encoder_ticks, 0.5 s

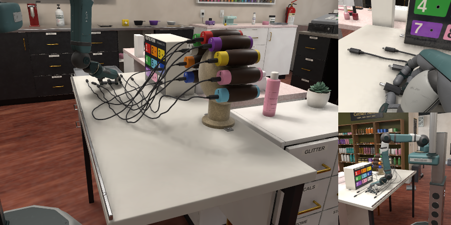R joints -32 78 109 -59 50, 472 303 -3, 8 60 -80, 99 -9 4, 8, tips 19 30 106, 18 62 108, 6 44 74. Torso joints 787. Camera 254 -1036 370, 34 87 -36, 93 -36 2
1680,2932,3293,1375,2617,8,19,30,106,18,62,108,6,44,74,787

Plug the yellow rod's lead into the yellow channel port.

1680,2937,3288,1374,2616,5,17,28,106,19,53,108,6,44,74,786
